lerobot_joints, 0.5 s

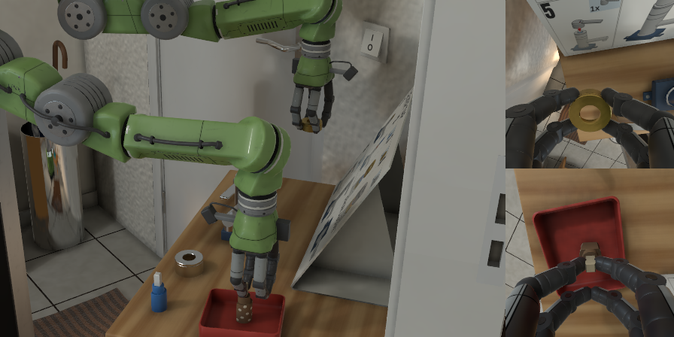R joints 1 21 39 33 142 115 51, 613 -212 71, 0 0 -100, 1 100 0, 5, tips 18 -9 146, 18 12 146, -18 7 144, -18 -4 144. L joints 9 13 67 22 46 -128 117, 593 275 171, 0 0 -100, -18 -98 0, 22, tips 19 19 146, 18 -19 146, -18 -19 145, -18 20 146. Torso joints 765. Camera 890 -1191 777, -25 87 -43, 96 29 2
{"right_j1.pos": 1.5, "right_j2.pos": 20.9, "right_j3.pos": 39.2, "right_j4.pos": 33.5, "right_j5.pos": 141.8, "right_j6.pos": 114.8, "right_j7.pos": 51.3, "right_grip.pos": 4, "right_thumb_x.pos": 18.0, "right_thumb_y.pos": -8.9, "right_thumb_z.pos": 146.0, "right_index_x.pos": 18.4, "right_index_y.pos": 11.6, "right_index_z.pos": 145.8, "right_middle_x.pos": -18.4, "right_middle_y.pos": 6.8, "right_middle_z.pos": 144.0, "right_ring_x.pos": -18.4, "right_ring_y.pos": -4.2, "right_ring_z.pos": 144.0, "left_j1.pos": 8.6, "left_j2.pos": 12.8, "left_j3.pos": 67.5, "left_j4.pos": 22.2, "left_j5.pos": 45.8, "left_j6.pos": -128.2, "left_j7.pos": 116.6, "left_grip.pos": 17, "left_thumb_x.pos": 18.9, "left_thumb_y.pos": 18.8, "left_thumb_z.pos": 145.7, "left_index_x.pos": 18.4, "left_index_y.pos": -18.8, "left_index_z.pos": 145.7, "left_middle_x.pos": -18.4, "left_middle_y.pos": -18.8, "left_middle_z.pos": 145.5, "left_ring_x.pos": -18.4, "left_ring_y.pos": 19.7, "left_ring_z.pos": 145.6, "t1.pos": 764.8}

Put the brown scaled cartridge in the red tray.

{"right_j1.pos": 1.5, "right_j2.pos": 20.9, "right_j3.pos": 38.4, "right_j4.pos": 33.7, "right_j5.pos": 142.4, "right_j6.pos": 113.7, "right_j7.pos": 51.8, "right_grip.pos": 0, "right_thumb_x.pos": 18.0, "right_thumb_y.pos": -8.0, "right_thumb_z.pos": 145.9, "right_index_x.pos": 18.4, "right_index_y.pos": 11.4, "right_index_z.pos": 146.5, "right_middle_x.pos": -18.4, "right_middle_y.pos": 6.6, "right_middle_z.pos": 144.8, "right_ring_x.pos": -18.4, "right_ring_y.pos": -3.2, "right_ring_z.pos": 143.9, "left_j1.pos": 8.6, "left_j2.pos": 12.9, "left_j3.pos": 67.4, "left_j4.pos": 22.2, "left_j5.pos": 45.8, "left_j6.pos": -128.2, "left_j7.pos": 116.6, "left_grip.pos": 5, "left_thumb_x.pos": 17.9, "left_thumb_y.pos": -0.2, "left_thumb_z.pos": 137.7, "left_index_x.pos": 21.4, "left_index_y.pos": 8.2, "left_index_z.pos": 132.7, "left_middle_x.pos": -15.4, "left_middle_y.pos": 7.3, "left_middle_z.pos": 133.5, "left_ring_x.pos": -15.4, "left_ring_y.pos": -7.3, "left_ring_z.pos": 132.6, "t1.pos": 764.8}
